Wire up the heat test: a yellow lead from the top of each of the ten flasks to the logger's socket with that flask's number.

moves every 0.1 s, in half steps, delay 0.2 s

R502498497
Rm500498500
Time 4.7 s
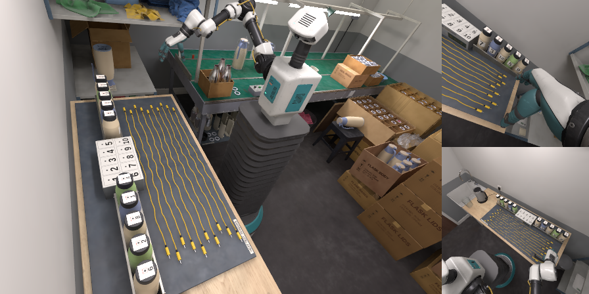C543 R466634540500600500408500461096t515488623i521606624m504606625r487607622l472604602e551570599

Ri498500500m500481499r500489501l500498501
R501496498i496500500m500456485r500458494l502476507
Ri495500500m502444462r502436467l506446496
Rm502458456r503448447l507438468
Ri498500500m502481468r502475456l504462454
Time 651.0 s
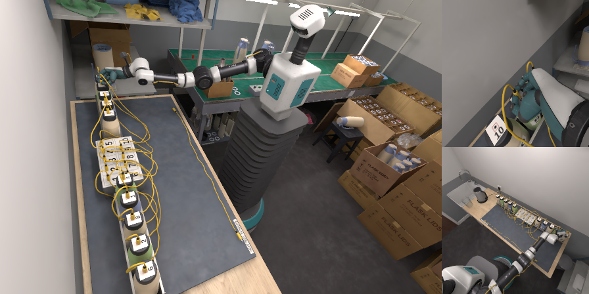C543 R384667503447557437424502565000t517537605i519556608m506545562r490542556l478542551e508645527

hold
R506492501
hold
hold
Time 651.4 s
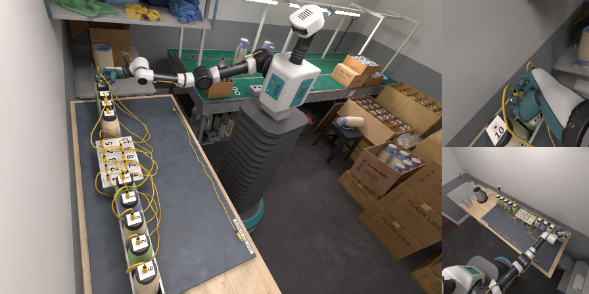C543 R384667503448557437424502565000t516537605i519556608m506545562r490542556l478542551e508646527

R506494501t504521487i504479485m500500501r500501500
Rt503511494i502490492m500499505r500498502l501499503
R506496501t501498501i499503498m500497508r500498505l501497505
Rt501493501i499508499m500499507r500498509l500498504
Rt501492502i499509500m500500505
R508494503t501493501i499508500m500501504l500500502
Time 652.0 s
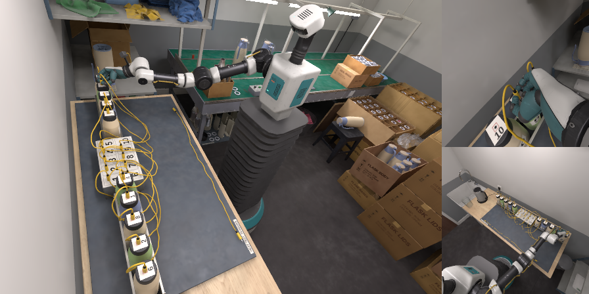C543 R384667504448557437424502565000t517536605i518558607m506543568r490540560l479540555e508646528

R516484513t500498500m500500502r500500502
R526472525i499503500m500500503
R537460539t500501500l500500502
R544452549t500501500i500500501m500500501
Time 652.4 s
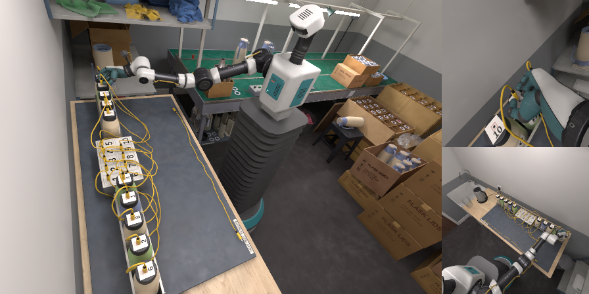C543 R385666505448557437424502565012t518529607i517566607m506543573r490540566l478539557e509648529

R546450549i500499501
R543454544i500498501l501500501
R536464535i500498500
R526474523i500498500
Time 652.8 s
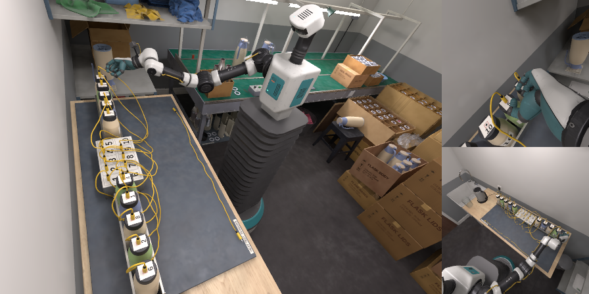C543 R393657515447557437424502565011t518530606i517567608m506543574r490540566l478539559e513658540

R514484511i500498499
hold
hold
hold
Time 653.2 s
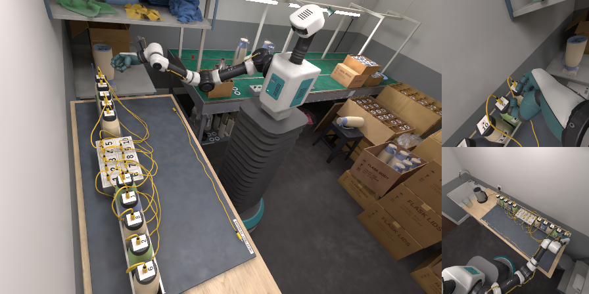C543 R397653520448557437424502565009t517530606i517565608m506543574r490540566l479539559e514660548

hold
hold
B500502500
B501506500
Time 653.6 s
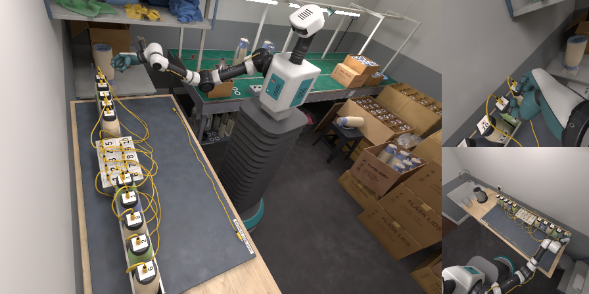C543 R397653520448557437424502565009t517530606i518564608m506543574r490540566l479539559e514660548

B502513500
B502520500
B503527499
B504533499
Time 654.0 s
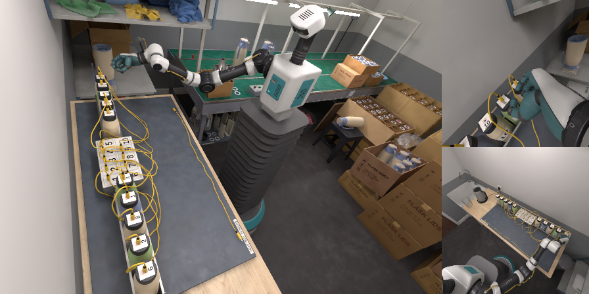C543 R399653517448557437424502565009t517530606i518564608m506543574r490540566l479539559e515660545

B504539499
B505545500
B506550500
B506555499
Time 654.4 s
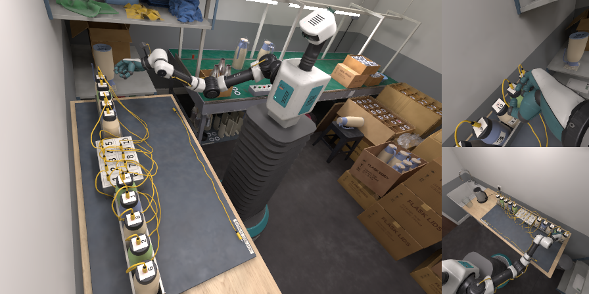C543 R407653503448557437424502565009t517530606i518564608m506543574r490540566l479539559e523660533

B507559499
B507562499
B508565499
B508568499
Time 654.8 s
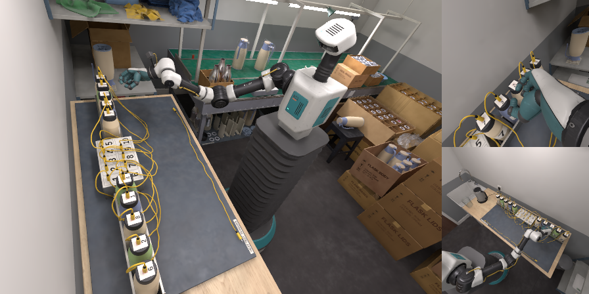C543 R417653485447557437424502565009t517530606i518564608m506543574r490540566l479539559e534660512

B508570499
B508571499
B508572499
B508572499
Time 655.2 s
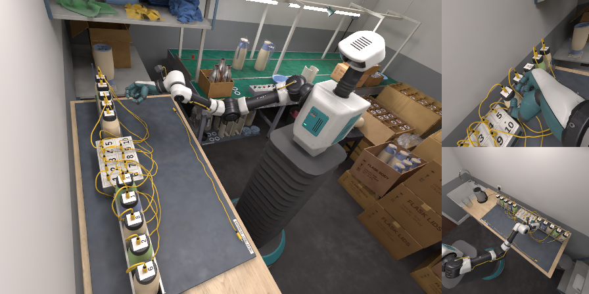C543 R433653456447557437424502565009t517530606i518564608m506543574r490540566l479539559e548660486

B508570499
B508569499
B508566499
B508564499
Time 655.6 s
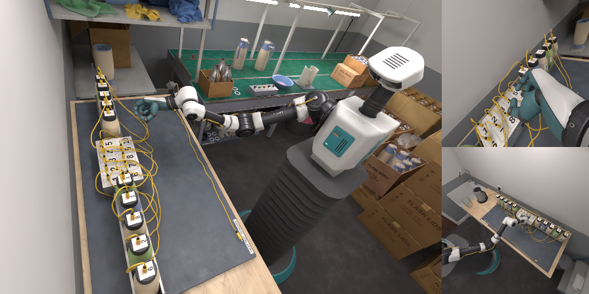C543 R448653429447557437424502566009t517530606i518564608m506543574r490540566l479539559e564660459

B507559499
B506556499
B506552499
B505547500
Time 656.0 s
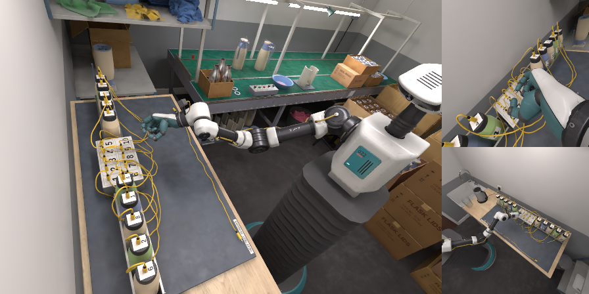C543 R460653408447557437425502566009t517530606i518564608m506543574r490540566l479539559e577660435

B504541500
B504535499
B504529499
B503522500
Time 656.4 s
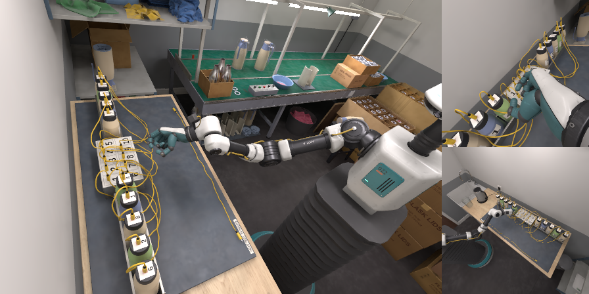C543 R471653388447557438425502566009t517530606i518564608m506543574r490540566l479539559e587660416

B502515500
B501509500
hold
hold
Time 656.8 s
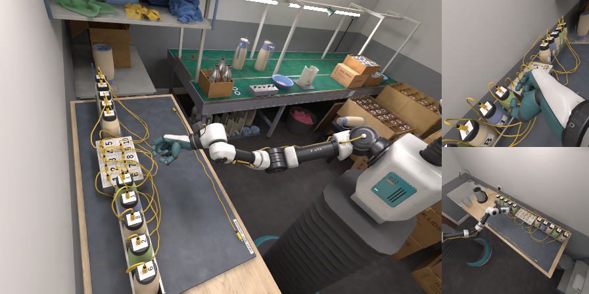C543 R475653380447557438425502566009t517530606i518564608m506543574r490540566l479539559e592660407

hold
hold
hold
hold
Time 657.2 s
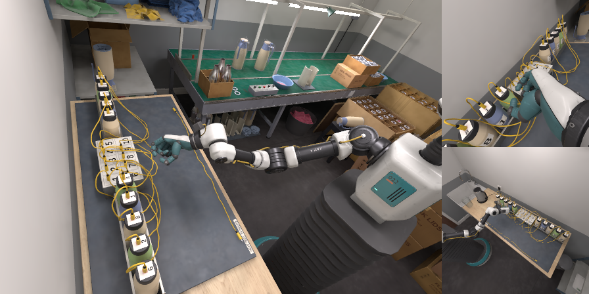C543 R475653381447557437425502566009t517530606i518564608m506543574r490540566l479539559e592660406

hold
hold
hold
R521502495502496500500
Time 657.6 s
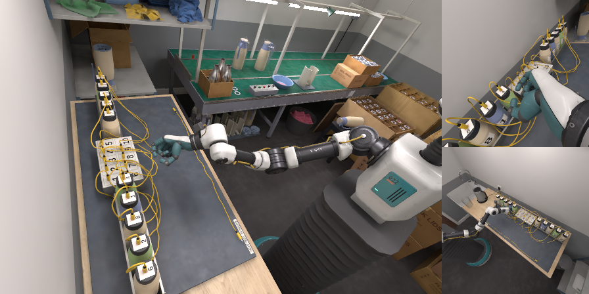C543 R475653380447557438425502566009t517530606i518564608m506543574r490540566l479539559e592660406

R541510487504490501500
R564522480508482499500
R581528477511474498500
R596534473512468498500
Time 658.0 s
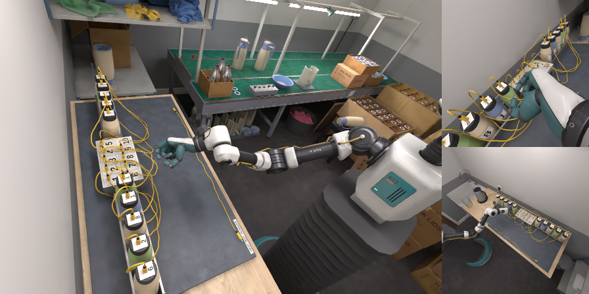C543 R479654379448558437423501564009t517530606i518564608m506543574r490540566l479539559e594663408

R607538469514462498500
R611540468516462499500
R611540468516462499500
R609540466514462498500
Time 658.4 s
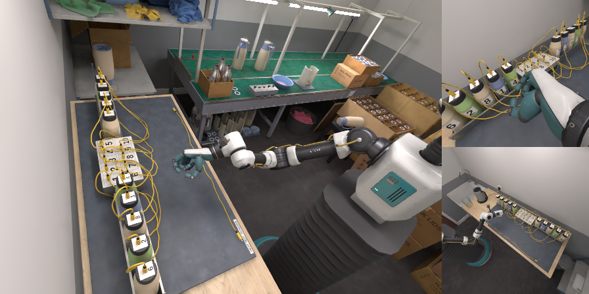C543 R497662373463564433411497546009t517530606i518564608m506543574r490540566l479539559e604671421

R611540466514460498500
R611540466517460497500
R609542466517460497500
R609542466514462498500
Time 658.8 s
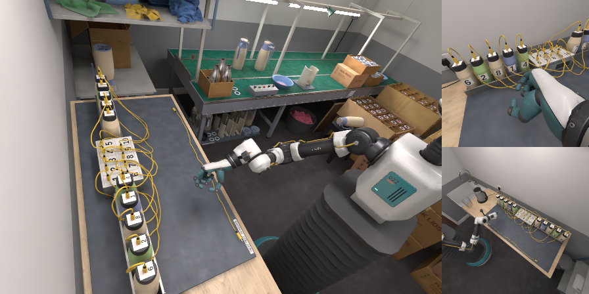C543 R524672366483573434402493517009t517530606i518564608m506543574r490540566l479539559e615675435

R609542466514462498500
R610542464516462499500
R608544463517462497500
R602548462515462496500
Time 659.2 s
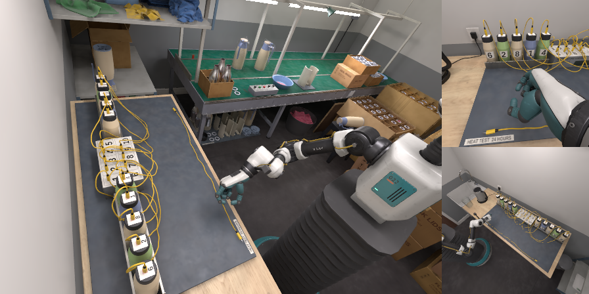C543 R547682360501580440401494490009t517530606i518564608m506543574r490540566l479539559e624677441

R593556463514464498500
R562562468512470498500
R533564473511476498500
R505552483506486499500
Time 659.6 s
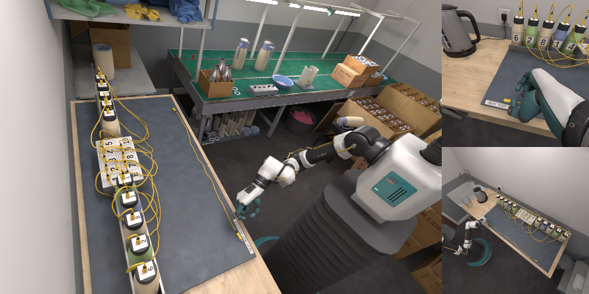C543 R565692354515585450406497467009t517530606i518564608m506543574r490540566l479539559e636686434

R491538490
R491518494
hold
hold
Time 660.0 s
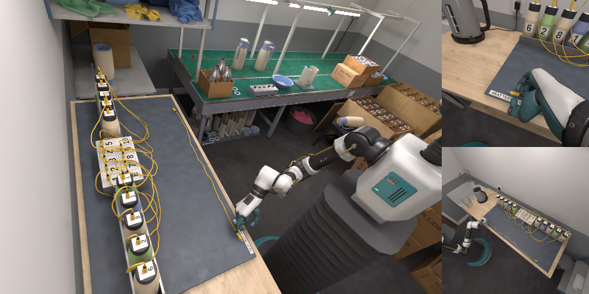C543 R569704350521587456410500457009t517530606i518564608m506543574r490540566l479539559e642691426

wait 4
R500498498
R498500498
hold
hold
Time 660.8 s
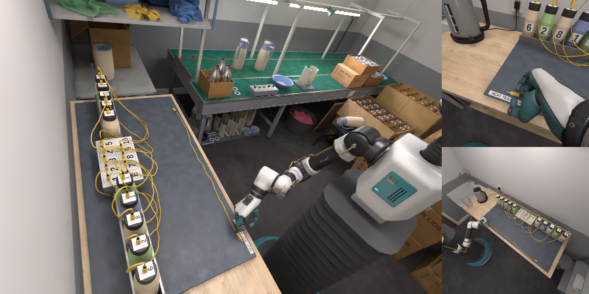C543 R568704350521587456410500457009t517530606i518564608m506543574r490540566l479539559e642691425

hold
R489510492500496500500
R480526486500492500500
R472540483500490500500
R474544484500490500500
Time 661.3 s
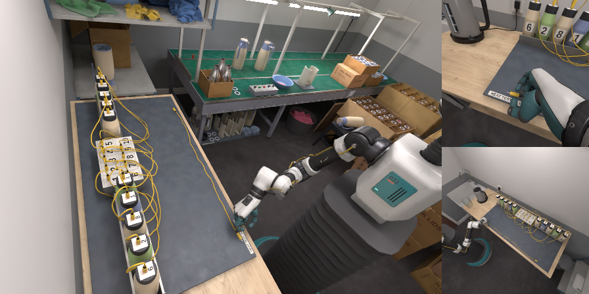C543 R567705350521587456410500456009t517530606i518564608m506543574r490540566l479539559e641691425

R484538489500492500500
R495530495
R502520498
R504516501
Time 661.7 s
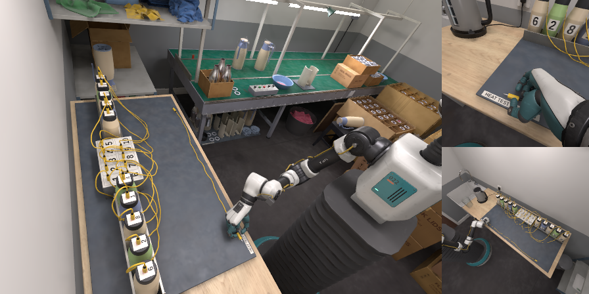C543 R562714347525587458414500450009t517530606i518564608m506543574r490540566l479539559e638692420

R506518501
R506522501
R506524501i500500501
Rt499501501i500498500r500500499
